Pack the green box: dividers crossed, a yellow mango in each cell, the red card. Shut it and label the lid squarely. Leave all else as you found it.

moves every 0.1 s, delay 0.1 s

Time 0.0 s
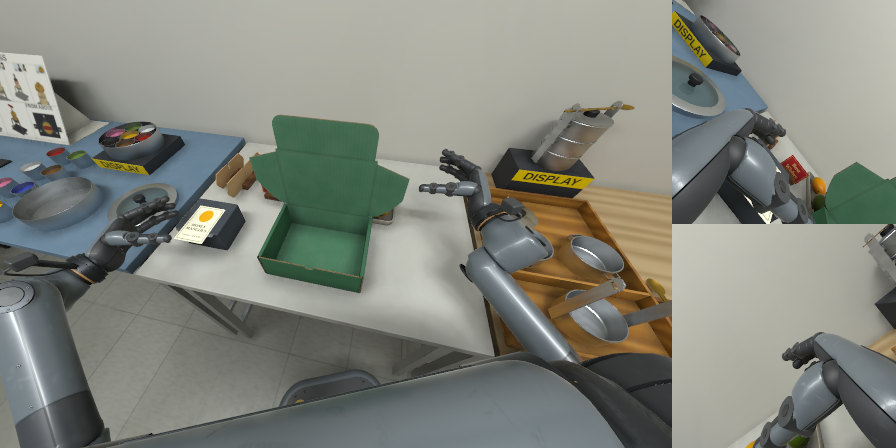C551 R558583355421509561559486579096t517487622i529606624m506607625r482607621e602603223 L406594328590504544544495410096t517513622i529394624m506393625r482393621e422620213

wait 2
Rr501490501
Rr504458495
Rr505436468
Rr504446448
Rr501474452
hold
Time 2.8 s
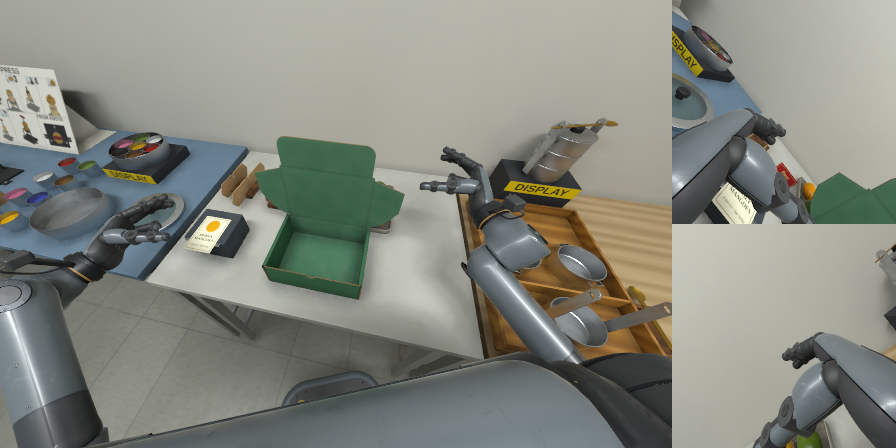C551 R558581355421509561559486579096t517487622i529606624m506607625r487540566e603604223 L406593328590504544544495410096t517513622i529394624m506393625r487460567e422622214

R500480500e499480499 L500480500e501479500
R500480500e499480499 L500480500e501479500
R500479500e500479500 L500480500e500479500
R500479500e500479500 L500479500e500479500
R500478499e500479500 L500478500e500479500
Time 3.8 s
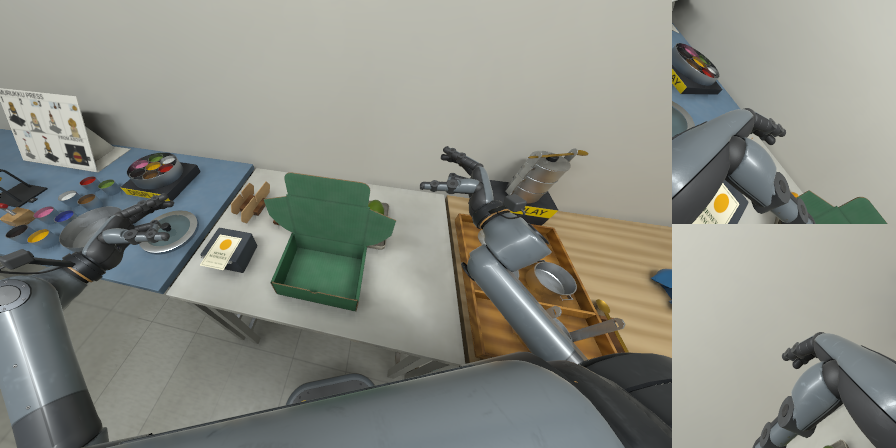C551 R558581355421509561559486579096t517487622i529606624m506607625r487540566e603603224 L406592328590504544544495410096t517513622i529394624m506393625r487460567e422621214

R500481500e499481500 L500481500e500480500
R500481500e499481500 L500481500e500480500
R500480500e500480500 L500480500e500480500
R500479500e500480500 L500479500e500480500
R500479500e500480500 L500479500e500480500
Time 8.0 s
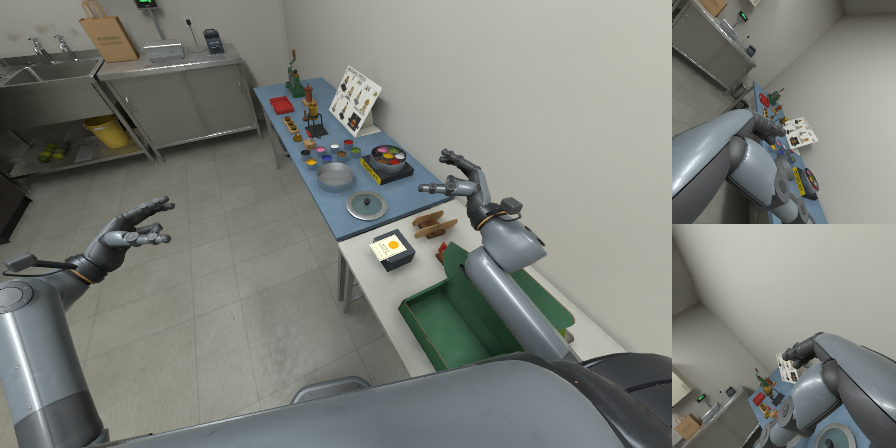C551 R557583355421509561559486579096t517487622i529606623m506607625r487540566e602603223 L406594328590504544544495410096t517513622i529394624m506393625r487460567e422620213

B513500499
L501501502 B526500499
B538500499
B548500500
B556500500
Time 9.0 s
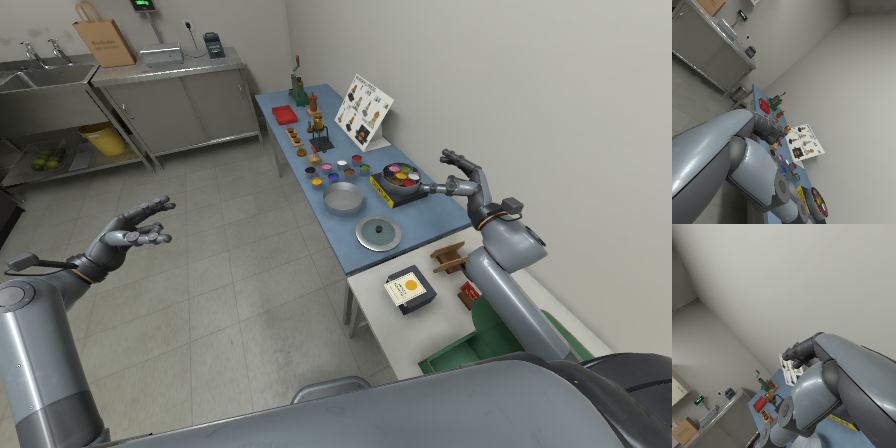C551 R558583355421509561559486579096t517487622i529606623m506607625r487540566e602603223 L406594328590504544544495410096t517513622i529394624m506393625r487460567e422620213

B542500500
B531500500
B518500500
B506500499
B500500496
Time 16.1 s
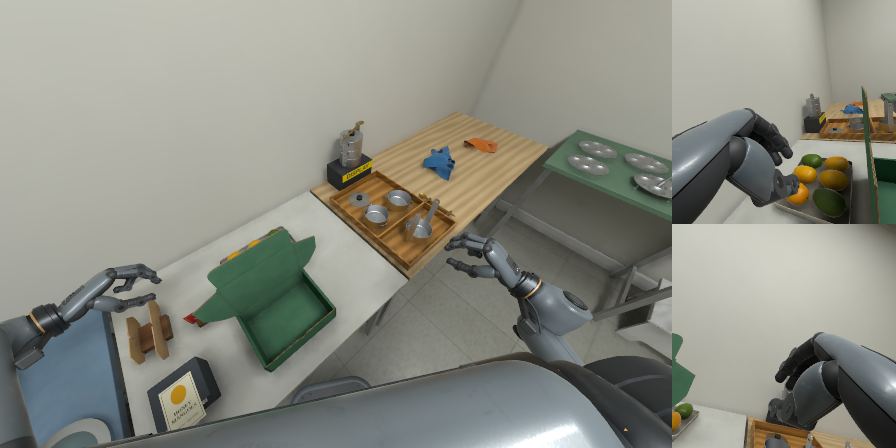C551 R572622322429553547478421557019t517530623i525565624m506566624r487540566e597598206 L390629302556576533488546412019t517470623i525435624m506434624r487460566e417616202

R508522480509492485500 L491519485505506517500r500500501
R509521480509492486500 L491518484505506517500
R509521481509493486500 L491518484505506517500
R508520482508493486500 L491518485505506517500
R505513489505496491500 L490519485505506517500
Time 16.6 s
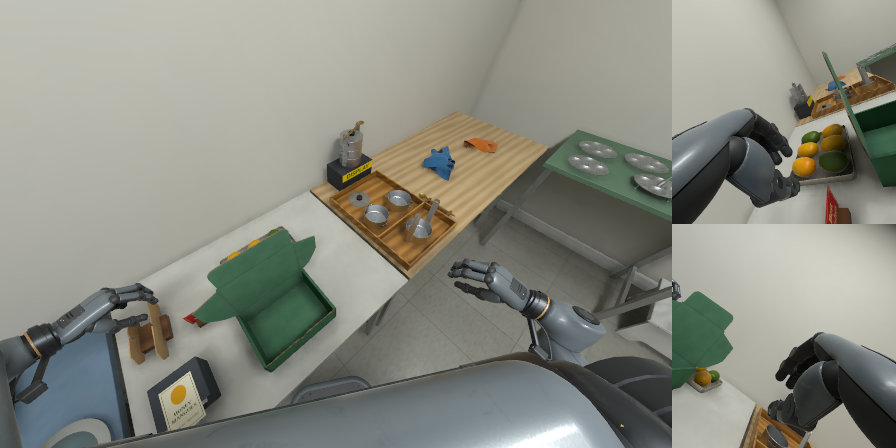C551 R577635311439563549450422538026t516525624i525568625m506568624r487540566e597596204 L384639294534587536463547420026t516475624i525432625m506432624r487460567e418615198

L490519484506506516500
L491519484506506516500
L491520485505506517500
L492520486505506517500
L493520486505506517500
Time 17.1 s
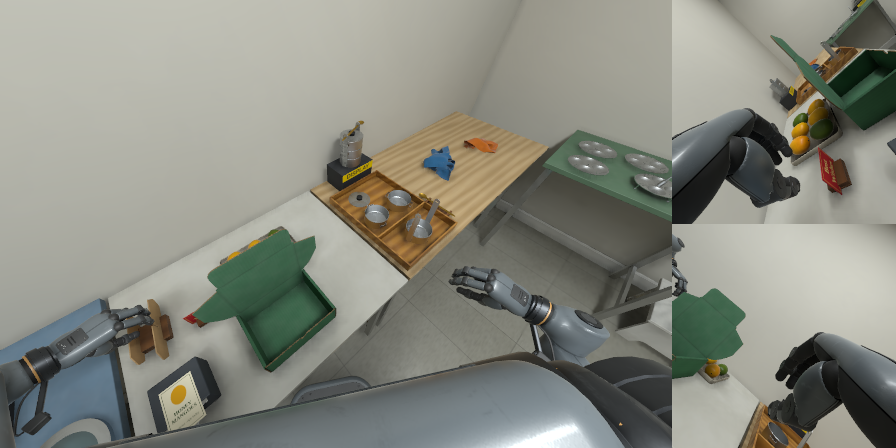C551 R578637309441564549445424534026t516525624i525568625m506568624r487540566e598596203 L378650286509590543441540430026t516475624i525432625m506432624r487460567e422614193

L493521488505506517500
L493522489505506516500
L493523491505506517500
L495521493504506516500
L498513496502504510500
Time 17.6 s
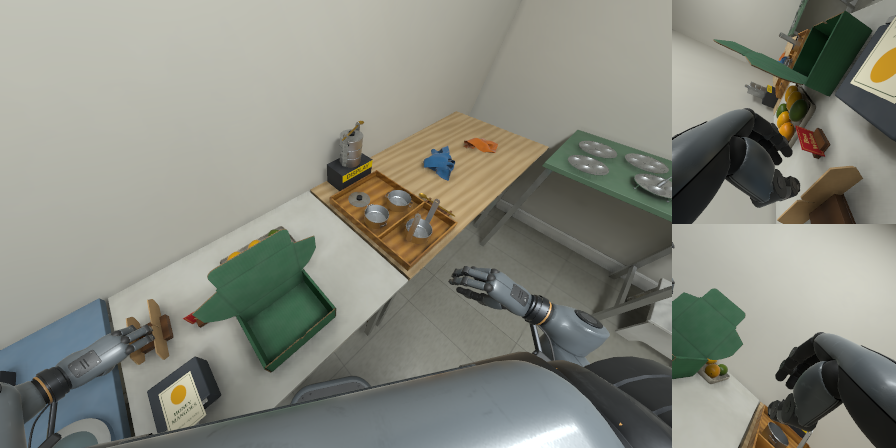C551 R578637309441564549445424534026t516525624i525568625m506568624r487540566e598596203 L373662280487585552423524441026t516475624i525432625m506432624r487460567e426614189

R500500499
L500500500
hold
L499502500
L499511501
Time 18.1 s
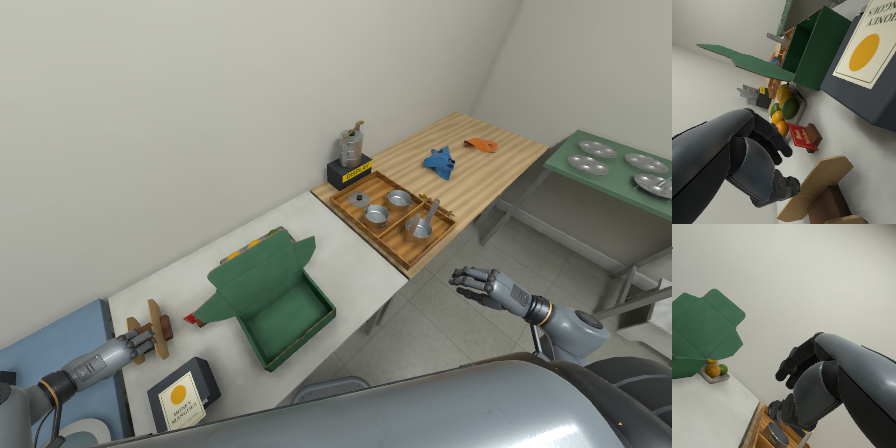C551 R578637309441564549445424534026t516525624i525568625m506568624r487540566e598596203 L373664280483583553421520443026t516475624i525432625m506432624r487460567e427614189

L498521503501501500500
L498524504
L498522504500500500500
L498520502
L499517502
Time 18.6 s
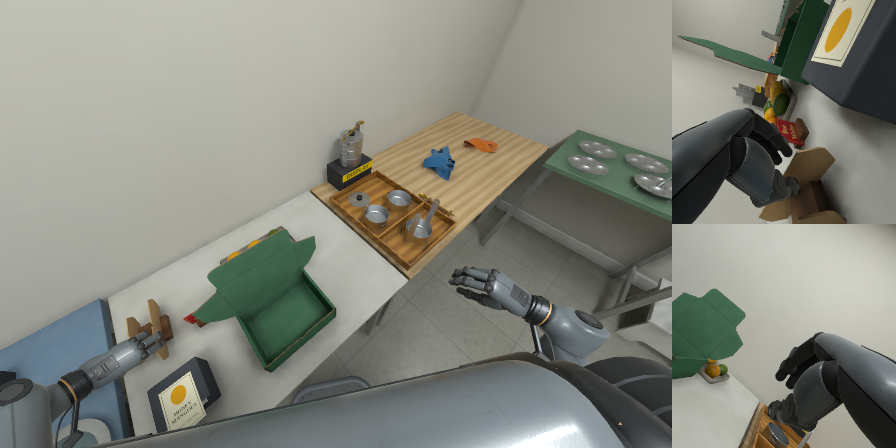C551 R578637309441564549445424535026t516525624i525568625m506568624r487540566e598596203 L372675281484583553420521443026t516475624i525432625m506432624r487460567e426615193

L500510501
hold
L500500500
hold
Lt501495500i500503500m500502500
Lt501493500i500505500m500505500
hold
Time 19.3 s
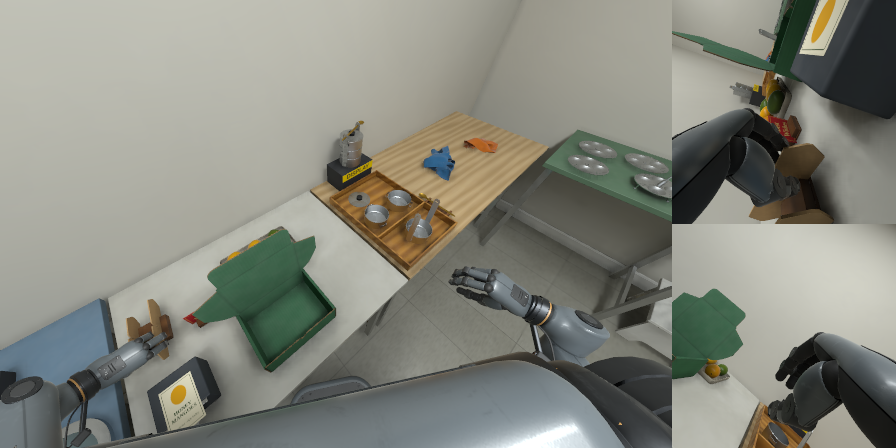C551 R578637309441564549445424535026t516525624i525568625m506568624r487540566e598596203 L372679282483583553420520443023t517473624i525433625m506433624r487460567e425616195

Lt500494500i500505500m500505500
Lt500495500i500505500m500505500
Lt500495500i500505500m500505500
Lt500495500i500505500m500505500
Lt500495500i500505500m500499500
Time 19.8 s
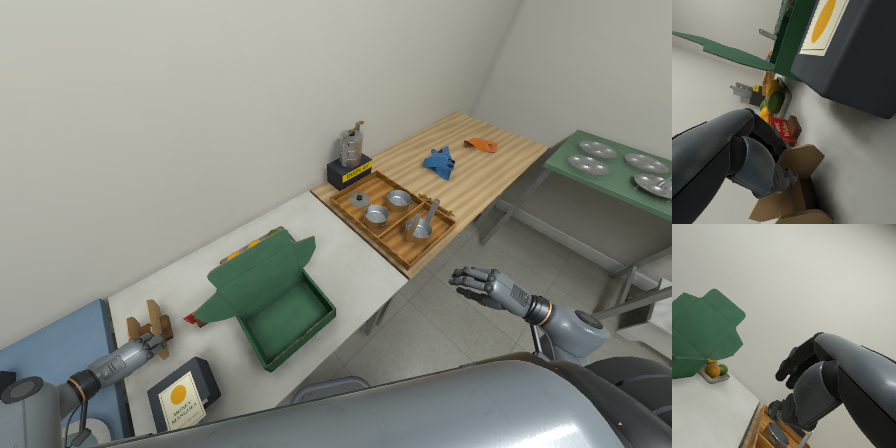C551 R578637309441564549445424535026t516525624i525568625m506568624r487540566e598596203 L372679282483583553420520443007t517464624i525441625m506440625r487460567e425616195

Lt500495500i500505500m500499500
Lt500495500i499506500
R497500500500499501500 L500498500t500496498i500502499m500503499
R482499497500497506500 L500488500t501489495i500506497m500507497r500500497
R466497495500496512500 L500477500t502481491i499509495m500510496
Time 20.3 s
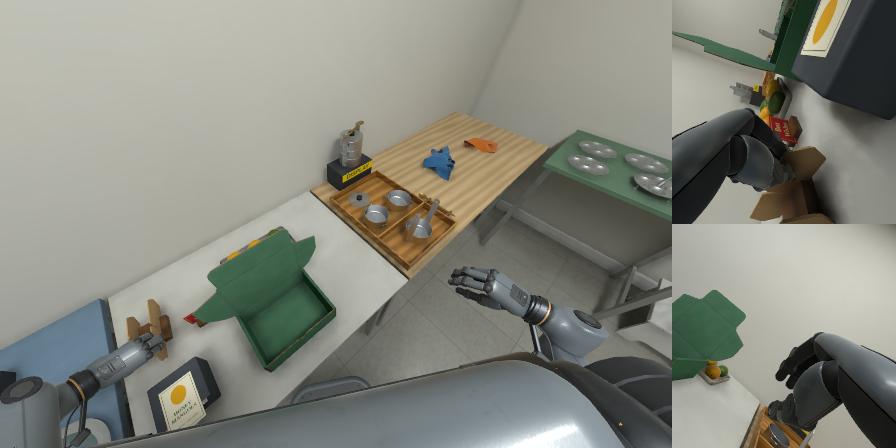C551 R576637309440563548446423534026t516525624i525568625m506568624r487540566e598596203 L372678282483583553420520443001t517460624i524444625m506441624r487460567e425616195

R456496493500495516500 L500473500t503480491i499510495m500509496r500500497
R451496491499494518500e481515500 L501470500500501498500t503482492i499510496r500500497
R449497491499493518500 L508462502501503492500r500500497
R449496492500493518500 L515455504503506486500r500500497
R449496492499493518500 L519452505504508484500i499511496r500500497
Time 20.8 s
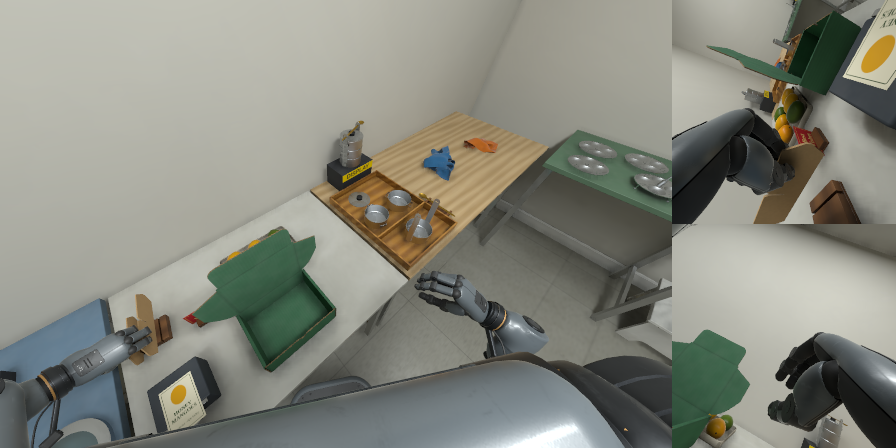C551 R550634304418541540469410530026t516525624i525568625m506568624r487540566e589602203 L375660282491583554420527446000t517458623i524444624m506443624r487460562e425614190

R449496492499493518500 L520451506504508483500
R449496492499494518500 L522451507504508483500r500499497
R449496491499494517500e473515505 L523451507504508482500
R448495492499493517500 L523453507504508482500
R449495494499493517500e480513511 L524454507504508482500r500499499
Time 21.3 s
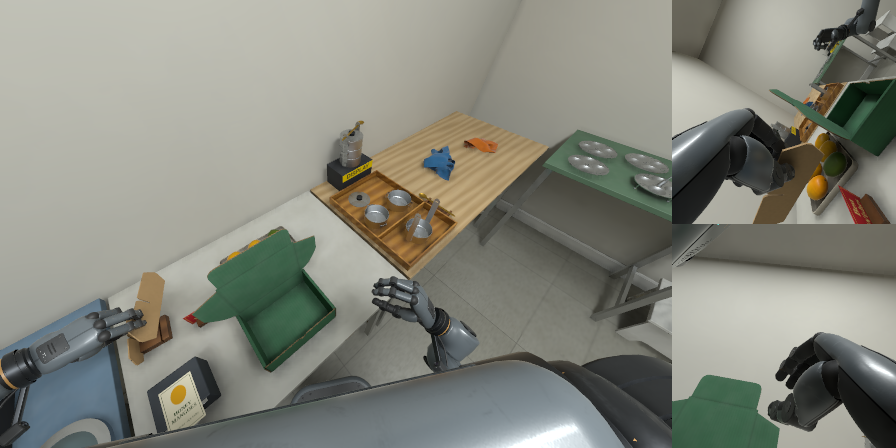C551 R521630299405511529498404529026t516525624i525568625m506568624r487540566e577610205 L387633285525577559426555460000t517458623i524445624m506443623r487459558e420612191

R455496496499495515500e488511514 L526455507504508482500
R464498498499496512500e494509514 L527457506504508482500
R480499499 L528459505504509482500
R494499500500499501500 L528462504504508482500
L528466502503508482500
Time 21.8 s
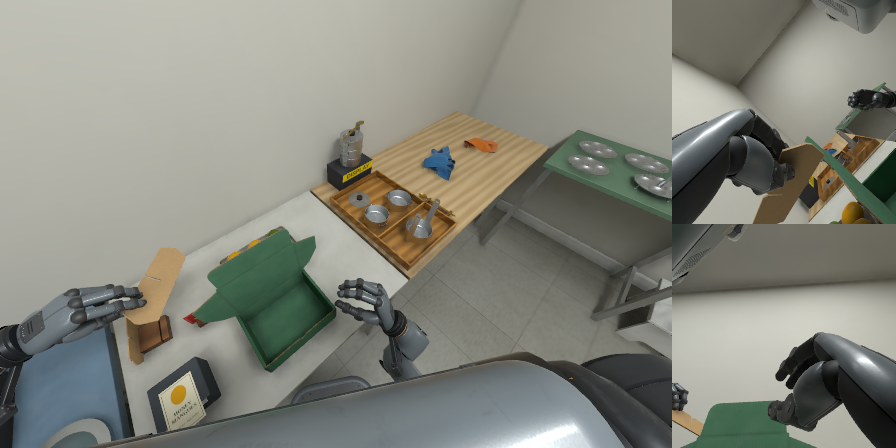C551 R503627297403491521515406531026t516525624i525568625m506568624r487540566e570615211 L403609288556560557443578475000t517458623i524445624m506443623r487458557e418613194

L529470500503508482500
R501500500500500500500 L530473499503508482500
L530477497502508482500
L531483496501509482500
L532488495500509483500
